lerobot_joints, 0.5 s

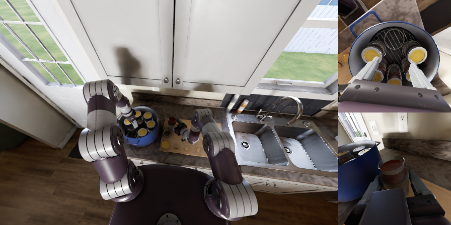R joints -14 77 17 89 -31 -77 -2, 535 41 114, 68 68 -27, 71 -71 0, 75. L joints 21 28 34 88 1 28 -63, 445 338 204, 5 1 -100, 65 76 4, 81. Torso joints 944. Base. Camera 18 11 904, 62 8 -78, 12 -99 0
{"right_j1.pos": -13.5, "right_j2.pos": 76.9, "right_j3.pos": 17.1, "right_j4.pos": 89.2, "right_j5.pos": -31.0, "right_j6.pos": -77.1, "right_j7.pos": -1.7, "right_grip.pos": 79, "left_j1.pos": 21.3, "left_j2.pos": 27.8, "left_j3.pos": 33.8, "left_j4.pos": 87.6, "left_j5.pos": 0.9, "left_j6.pos": 27.7, "left_j7.pos": -62.9, "left_grip.pos": 86, "t1.pos": 944.1, "forward.pos": 0.0, "left.pos": 0.0, "turn_left.pos": 0.0}

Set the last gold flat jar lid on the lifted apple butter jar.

{"right_j1.pos": -6.1, "right_j2.pos": 76.5, "right_j3.pos": 21.9, "right_j4.pos": 103.6, "right_j5.pos": -37.4, "right_j6.pos": -92.5, "right_j7.pos": -13.7, "right_grip.pos": 53, "left_j1.pos": 1.7, "left_j2.pos": 18.9, "left_j3.pos": 39.3, "left_j4.pos": 99.2, "left_j5.pos": -0.5, "left_j6.pos": 21.2, "left_j7.pos": 4.1, "left_grip.pos": 83, "t1.pos": 946.3, "forward.pos": 0.0, "left.pos": 0.0, "turn_left.pos": 0.0}
